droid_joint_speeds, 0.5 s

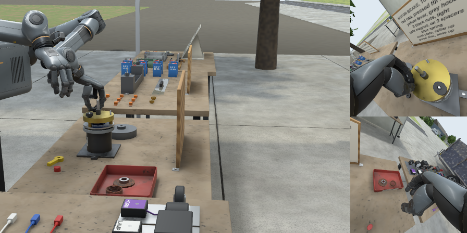R joints 127 84 -116 117 81 -67 79, 604 -265 292, 1 1 -100, 93 -37 0, 33, tips 17 22 123, 26 71 124, 6 71 124, -13 40 67. L joints 109 39 -96 111 91 -101 154, 516 30 163, 0 0 -100, -43 -90 0, 16, tips 17 -31 123, 25 -64 124, 6 -62 124, -13 -40 64. Torso joints 543. Base. Camera 1490 -1343 591, -40 87 -27, 91 42 1

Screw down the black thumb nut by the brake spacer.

[0.00, 0.00, 0.00, -0.01, 0.00, 0.00, -0.01, 0.66, 0.000, 0.000, 0.000, 0.000, 0.000, 0.000, 0.000, 0.000, 0.000, 0.000, 0.000, 0.000, -0.02, 0.36, -0.10, 0.46, -0.63, 0.48, -0.86, 0.99, 0.000, 0.000, 0.000, 0.000, 0.003, 0.000, 0.000, 0.000, 0.000, 0.000, 0.000, -0.009, -0.001, 0.000, 0.000, 0.000]
